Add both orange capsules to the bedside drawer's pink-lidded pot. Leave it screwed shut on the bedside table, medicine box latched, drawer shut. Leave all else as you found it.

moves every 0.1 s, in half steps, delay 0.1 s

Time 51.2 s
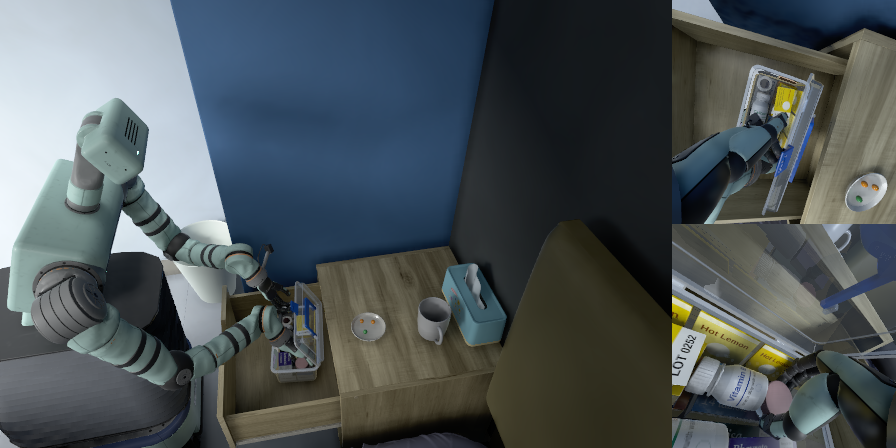C541 R465800435502600499590498456034t513516604i520563605m506563605e396735391 L462751454590523464521403491000t555420567i519433588m504429593e367737501

Rt501513498
hold
hold
R499482498
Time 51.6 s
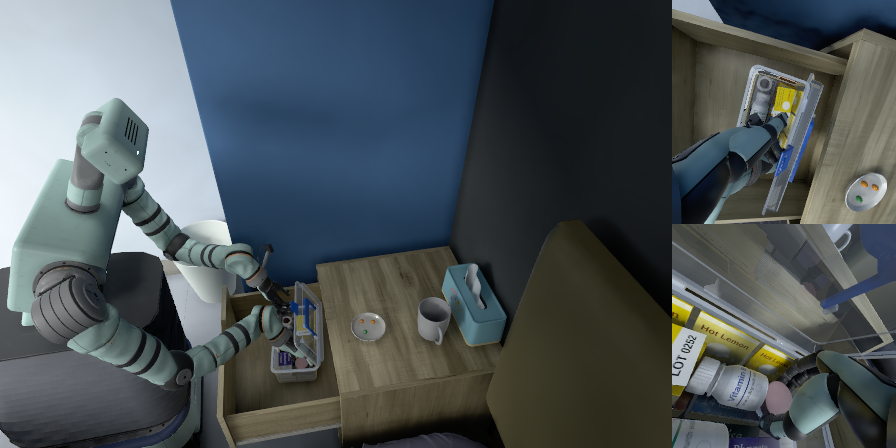C541 R465800435502600499590498456034t513516604i520562605m505562605e396735391 L462751454590523464521403491000t555420567i519433588m504429593e367737501

R497468495
R491462494500492500500
R487464493499484498500
R484466492499474496500
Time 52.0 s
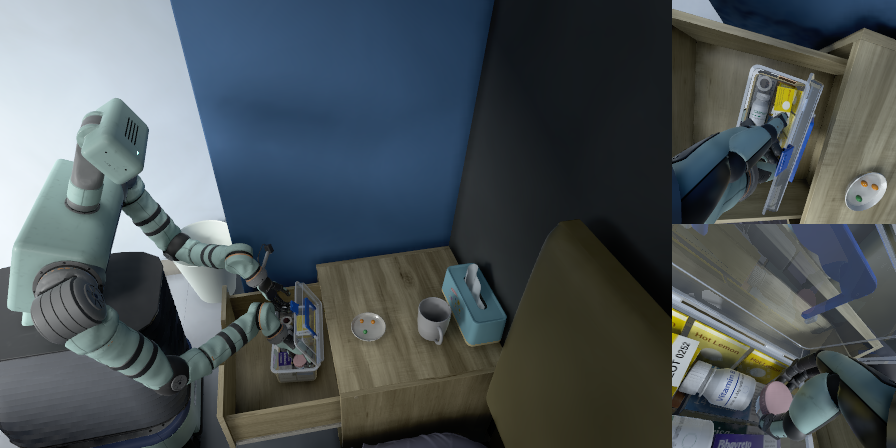C541 R464794434502600499591497460034t513515604i520562605m505562605e394736389 L462750454590523464521403492000t555420567i519433588m504430593e367737501

R478464490501462496500e494502433
R474462489500454494500e501496420
R473462485500450494500
R479466470501450496500
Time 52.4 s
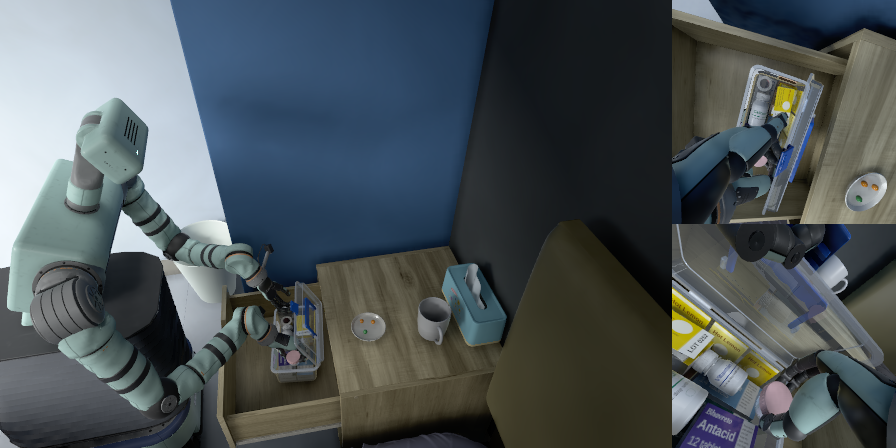C541 R459786432507600499599492488034t513516604i520562605m505562605e391737375 L462751454590523464521403491000t555420567i519433588m504430593e367737501

R485472451500450498500 L496500499
R492476434500450500500 L481512493503500505500
R496474425500450502500e536426379 L466526487503500511500e491504502
R501456428501452502500e544408389 L460536488505502514500
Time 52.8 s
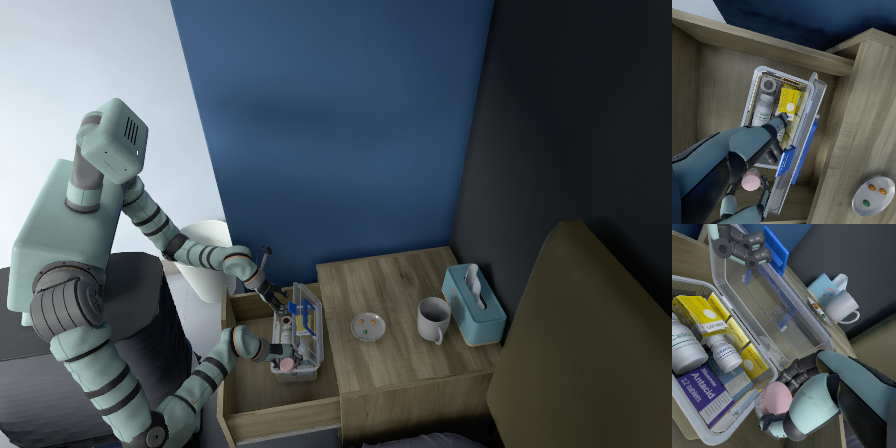C541 R457781421509600502596491526034t513515604i520562605m505562605e394730352 L460753453590526464524403490000t555420567i519433588m504430593e366737501

R509434438501456502500e544398406 L458540494505502512500
R515414456500466500500e547398429 L460542496505500512500
R521404472500474500500 L464546497505500514500
R543412484499484504500 L469550499505500514500
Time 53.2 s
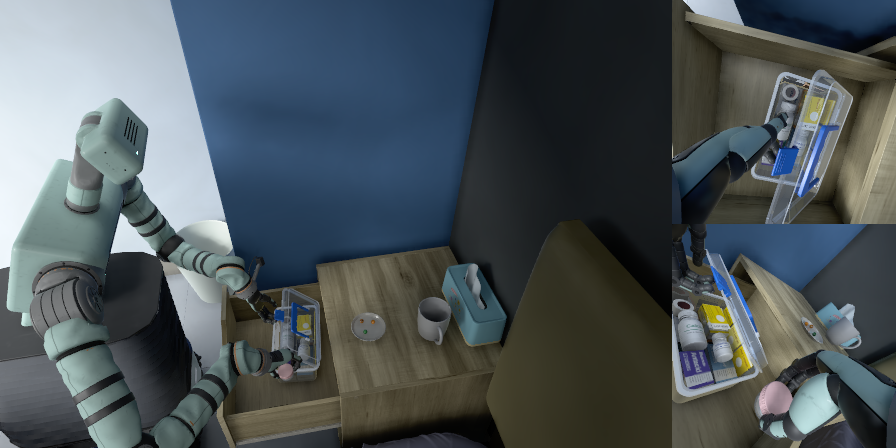C541 R460763409508600505583491555034t513515605i520562605m505562605e405704328 L450765451586537465534407486000t555420567i519433588m504430593e361739501

R566428490499492506500t500514497m501494499 L473552500505500512500
R587452499499500506500 L478552499505500512500
R599472506497508505500 L482552500505500512500
R601482509497512505500 L488544499503500511500
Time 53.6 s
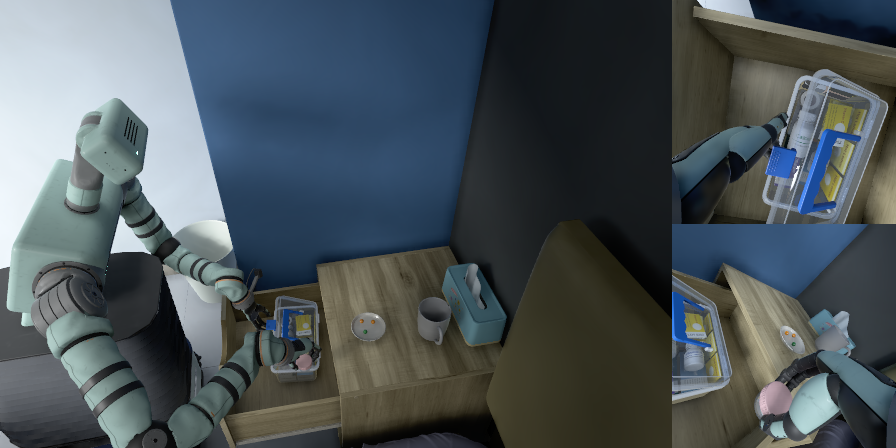C541 R475753408504600504582495557034t512516604i520562605m506563605e414695330 L445776451583545466542411483000t555420567i519433588m504430593e358739499

R603482509497512503500 L494534500502500509500
R599488508495510503500 L496526501502500507500
R590494510496508501500 L496522499
R570502509498504500500 L496520499501500502500
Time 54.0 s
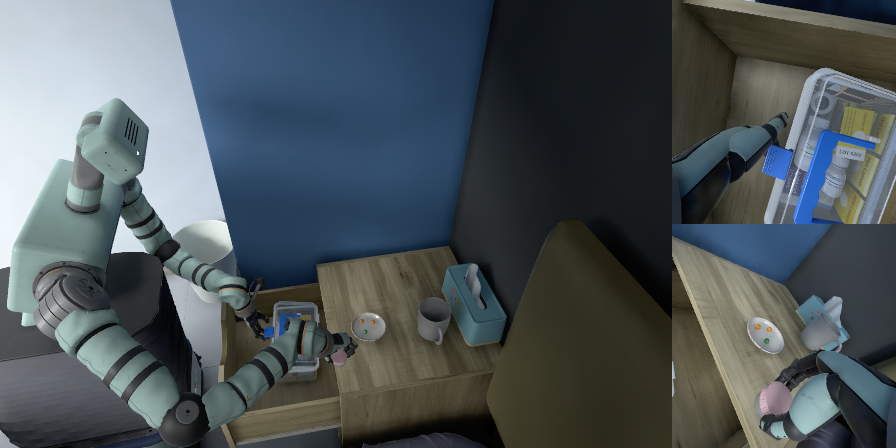C541 R500751410499600500587500550034t512516604i520562605m506563605e428694346 L444785451580551467547414481000t555420567i519432588m504430593e358739497

R546508507 L498518501501500502500
R522506503 L498516501501500502500
R506500501 L496516501e508498500
L488514499500500502500
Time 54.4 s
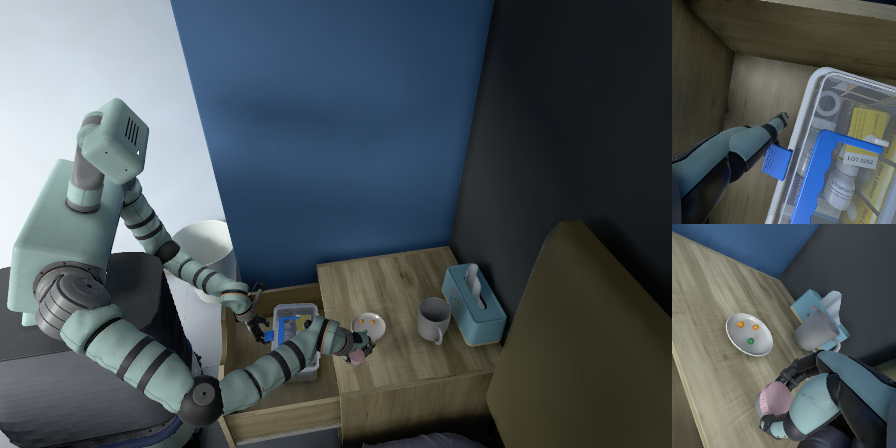C541 R506753411500600500587500550034t512516604i520562605m506563605e431695351 L444789451579552468548415480000t555420567i519432588m504430593e358739496

L477510500
Rt502514497 L469492500
L469470499
L486458499
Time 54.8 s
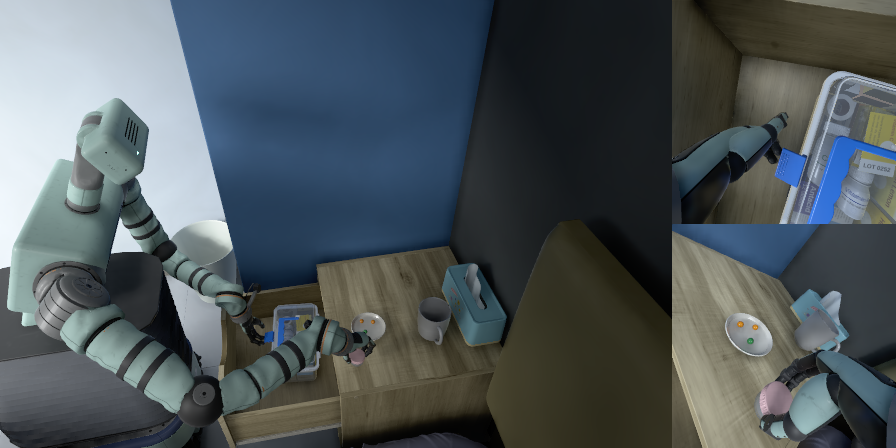C541 R506753411500600500587500550034t512516604i520562605m506563605e431695352 L438789451578553468549415480000t555420567i519432588m504430593e354740498

L506454501
L520474501
L529500501
L518518500
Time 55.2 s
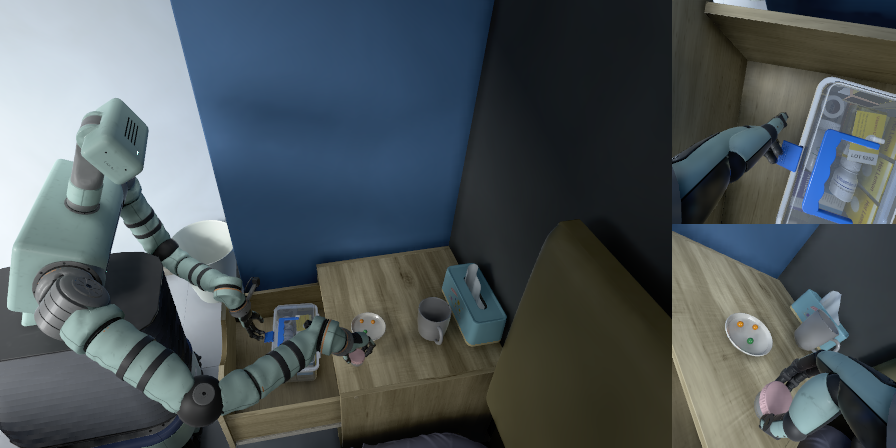C541 R506753411500600500587500550034t513516604i520563605m506563605e431695352 L441784451578553468549415480000t555420567i519432588m504430593e356740498

L504526501
L496528501
L493524502
L487516501
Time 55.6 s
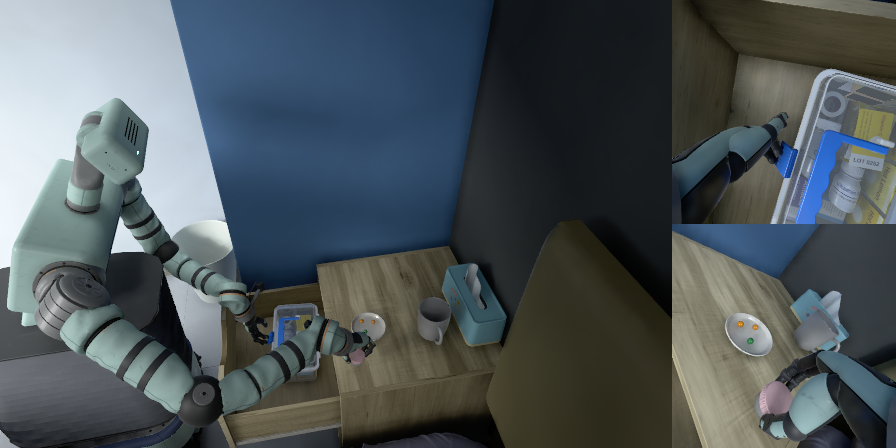C541 R506753411500600500587500550034t513516604i520563605m506563605e431695352 L442790451578553468549415480000t555420567i519433588m504430593e357739496

L482506500
L485498500
L500496502
L532498502e537492499
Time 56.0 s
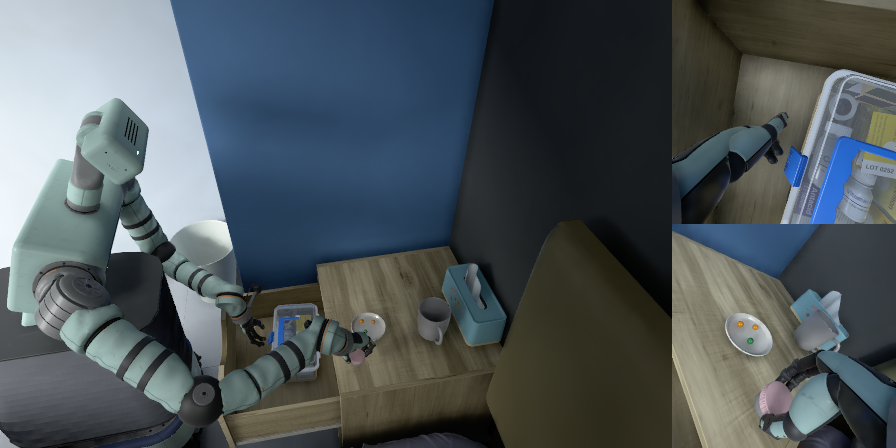C541 R506753411500600500587500550034t513516604i520563605m506563605e431695352 L439792451578553468549415480000t555420567i519433588m504430593e355740496

L561498503
L551498502
L525496500
hold
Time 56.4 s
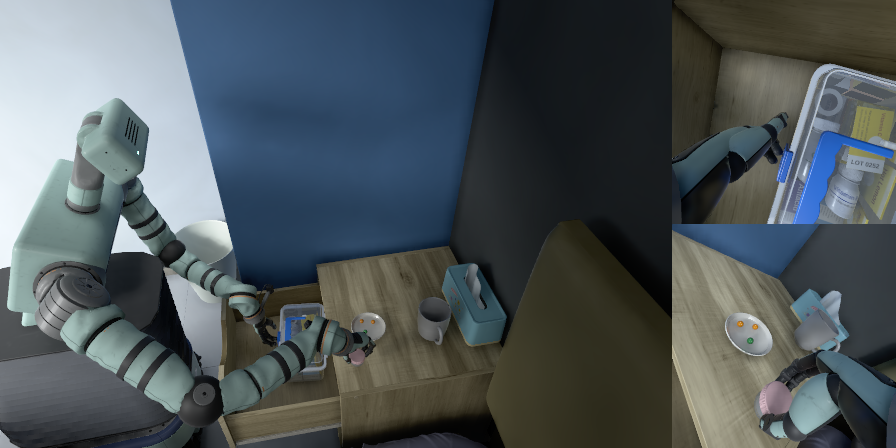C541 R507753411500600500587500550034t513516604i520563605m506563605e431695352 L449792451578553468549415480000t555420567i519432588m504430593e363738494

hold
hold
Li500500501
hold
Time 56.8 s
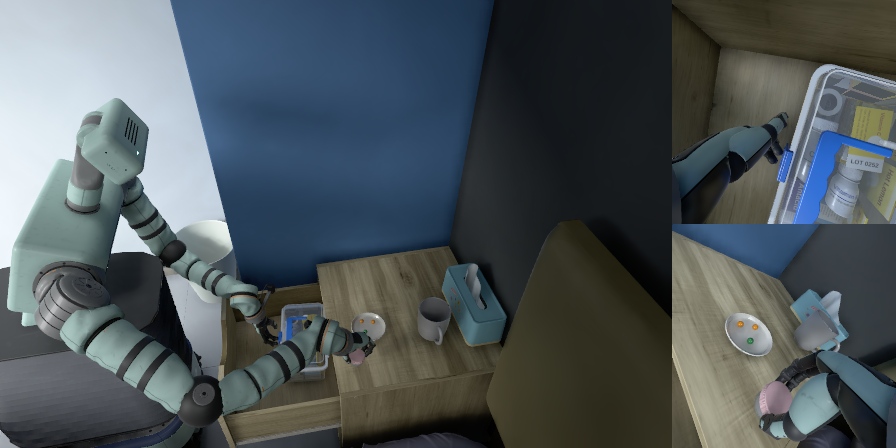C541 R506753411500600500587500550034t513516604i520563605m506563605e431695352 L450792451578553468549415480000t555420567i519432588m504430593e364738494

hold
Rt503514498m500493498
hold
R498500501 L504498501
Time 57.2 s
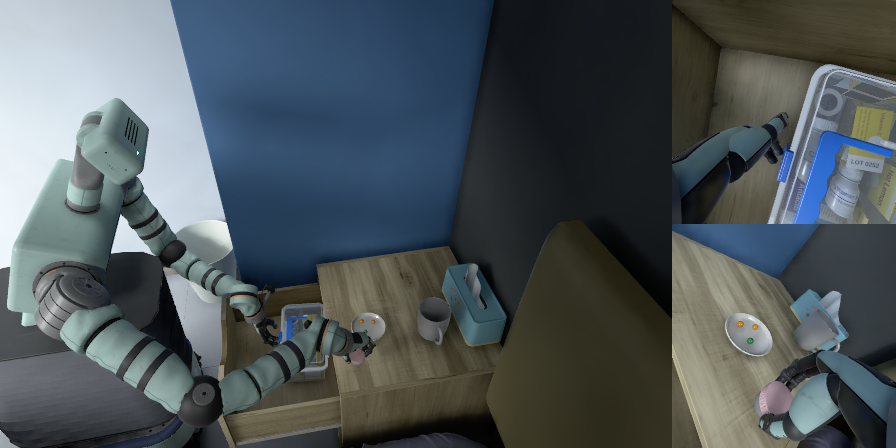C541 R506753411500600500587500550034t514516604i520562605m506562605e431695352 L450792451578553468549415480000t555420567i519432589m504430593e364738494

R498516501500502500500 L518496502500498500500i500501500
R498526501 L528496505500496498500
R498522501t500514497 L528496505500496498500
R498516501 L524494504500496500500
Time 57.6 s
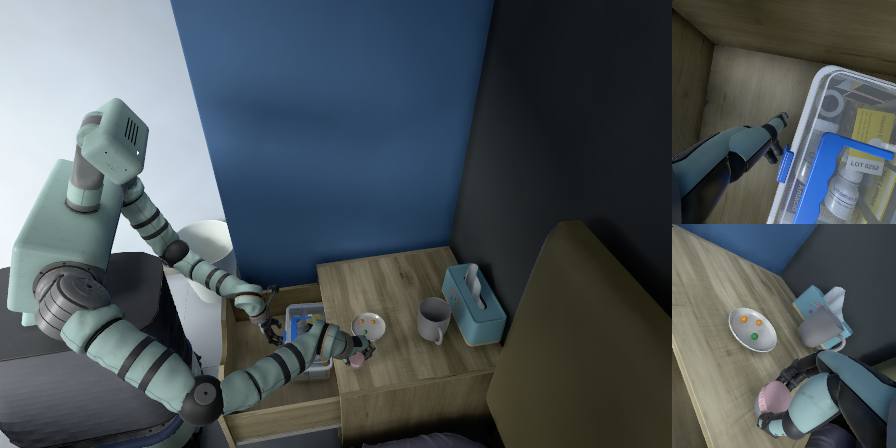C541 R506758411500600500587500549034t515515605i520562605m506562605e430698353 L455792452579553470549415481000t555420567i519433588m504430593e368736492

R498512501 Li501500499
R498508501t500509498i499495499m500496499 L502496500
Rt500502500i500499500m500499500
Rt500499500i500501500m500501500
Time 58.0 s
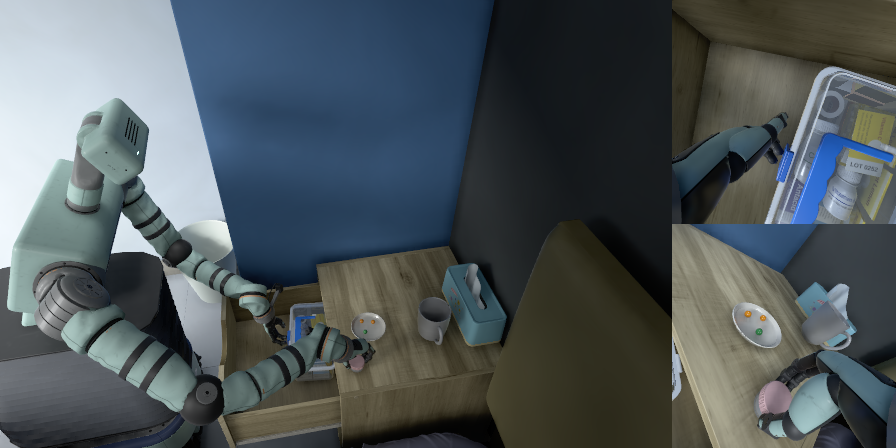C541 R506761411500600500587500549036t514514605i520563605m506563605e430699354 L457792452580553471550415482000t555420567i520433588m504430593e370735492

Rt500499500i500502500m500502500 Li499500500
Rt500499500i500502500m500502500 Li499500501
Rt500498500i500503500m500503500
Rt500493500i500506500m500506500
R498496500t499491500i500509500m500509500
Rt499493500i500507500
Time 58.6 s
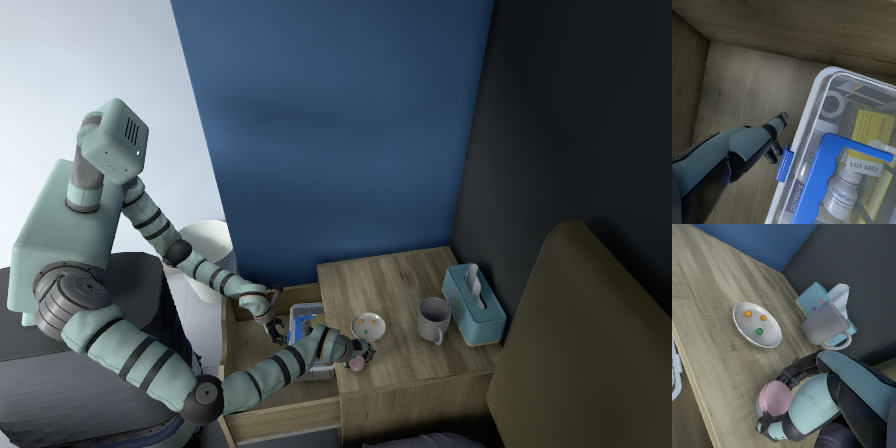C541 R506761411500600500587500549045t514510605i520568606m506568605e430699354 L457792452579553471550415482000t555420567i519432588m504430593e370735492

hold
Rt499499500
hold
R498490501 L496490501i501500499
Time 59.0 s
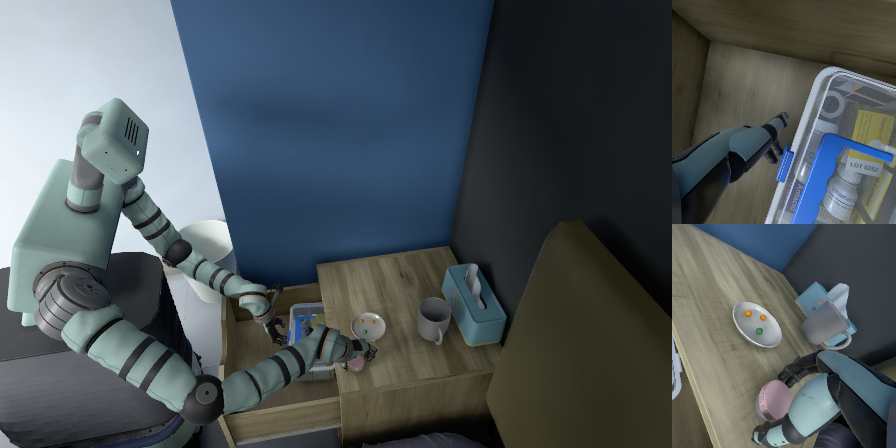C541 R506761411500600500587500549056t513505605i520573606m506573605e430699354 L457792452579553471550415482000t555420567i519432588m504430593e370735492

R498472501 L484474500
R498456501 L473456500
R498450501 L478434499e494504523
R498454501 L488422499i499500501e508498525
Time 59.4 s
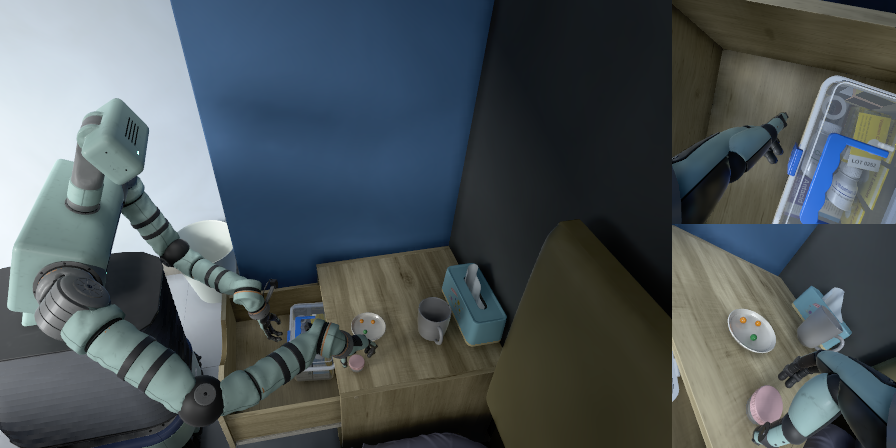C541 R506753411500600500587500549056t513505605i520574606m506574605e431696352 L452783452580553471550415482000t555420567i520433587m504430593e367737496

R498474501 L494420499e517494521
L496432499
R498496500 L498462501
hold
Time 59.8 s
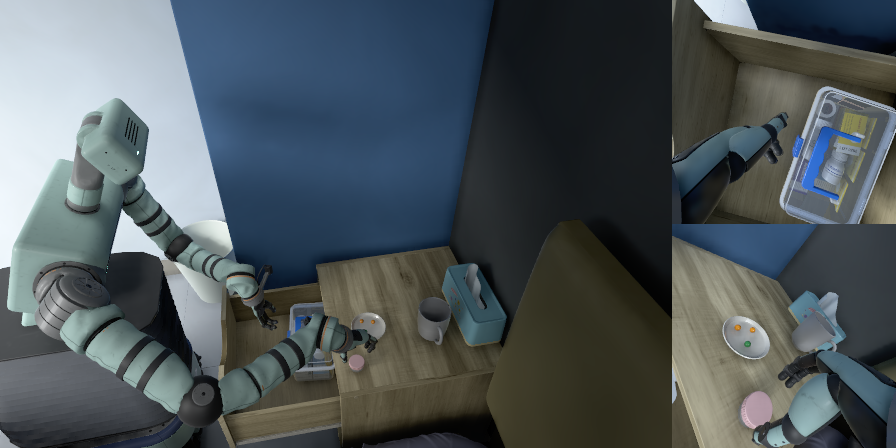C541 R506751411500600500587500549056t513505605i520574606m506574605e431695351 L451770452580553471550415482000t555420567i519433588m504430593e369736499

hold
hold
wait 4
R468498498499498496500t500503500i500497500m500497500 L494468500
R436500492499494489500i500499500m500498500 L490440500503500497500
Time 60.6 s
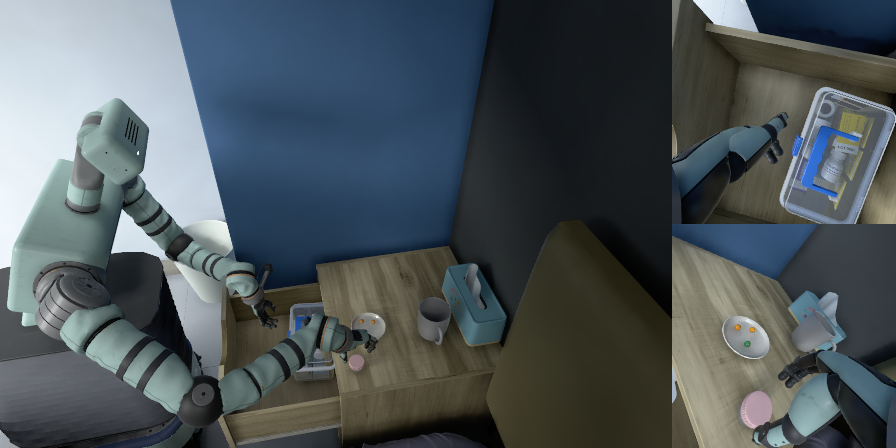C541 R504751410501600500587499549055t513505605i520573606m506573605e429695349 L451767452580553471550415482000t555420567i519433588m504430593e370736500

R410502488500492484500t500507500i499497500m500496500 L491442502512506484500
R388506485500492482500t500499500i499500500m500499500 L499456506524512471500
R377508482499490479500t500504500i500497500m500497500 L506476510532512463500e501498521
R371510480499490479500t500499500i500499500m499500500 L511492515538510462500
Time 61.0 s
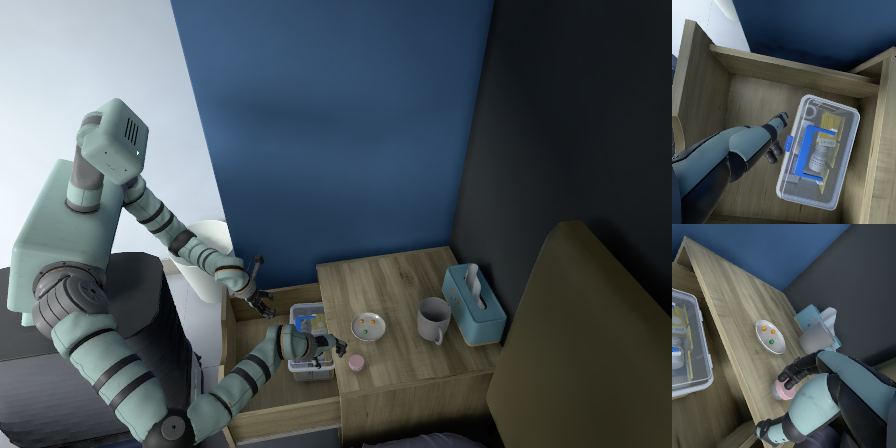C541 R485752407514599500583488554050t513508605i519571606m506570605e420697337 L451758452585544472535412468000t555420567i519433588m504430593e371735503

R367510481499490479500 L510494519545504470500
R365510481500490477500m500501500e406518448 L510490519551498478500
R367510481500490477500e400516454 L508488518553494486500
R367510481498488477500e390516462 L508486516555492495500
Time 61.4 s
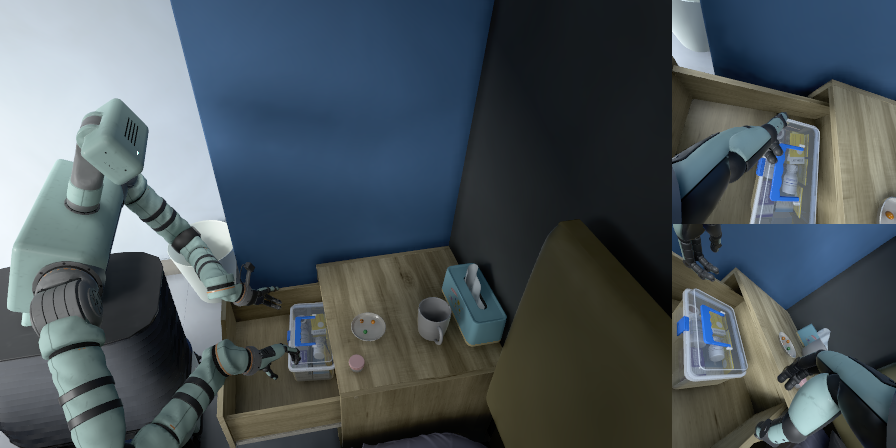C541 R456755403531595501576475560049t513508605i520570606m505570605e400701323 L454757457593534484516424437000t555420567i519433588m504430593e374734505

R367510479498490477500e380512468 L508486510556494500500
R367510479500490477500e372504474 L505490505555494501500
R367512479500490475500e367494481 L503494505555492501500
R369514480498490475500e366486491 L502496507553488501500
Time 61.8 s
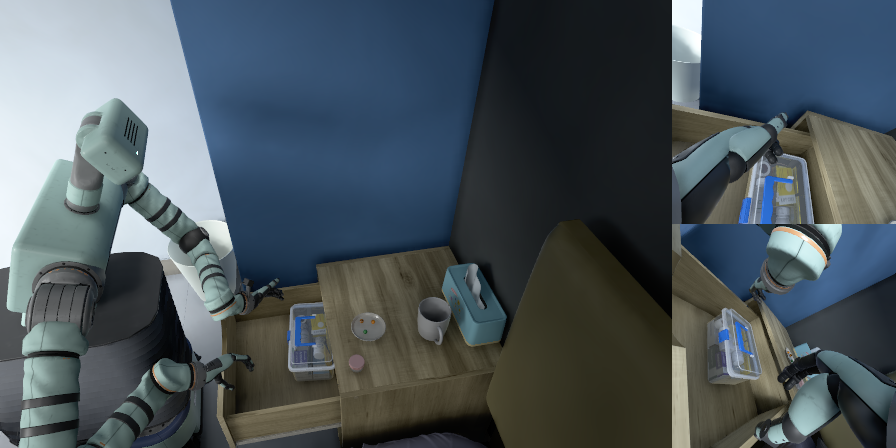C541 R428757398547588504565463566049t513508605i520570606m506570605e373702315 L455755459593535503519458412000t555420567i519433588m504430593e383729500

R373518481498490477500e376480500 L497496514549482502500
R385530482499492479500e404480505 L493494519545478503500
R422558489499494487500 L493492519534480502500
R466582498499496496500 L492492515524484502500
